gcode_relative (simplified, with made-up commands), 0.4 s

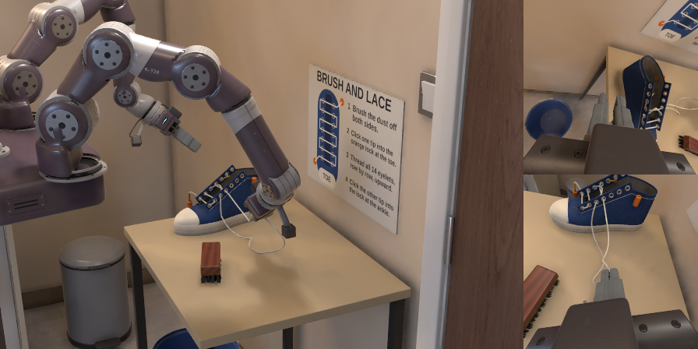R 470 -229 115, 25 74 -62, 94 -3 35, 1. L 496 144 167, 65 -39 -65, -29 -92 27, 12. Base. Camera -353 -1557 782, 50 80 -35, 85 -53 -1

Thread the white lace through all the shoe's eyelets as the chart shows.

T1 G91 G1 X0.0 Y0.0 Z0.0 A0.0 B0.0 C0.0 S0.0
T2 G91 G1 X0.1 Y-28.0 Z-26.3 A-24.5 B4.5 C-22.3 S11.8
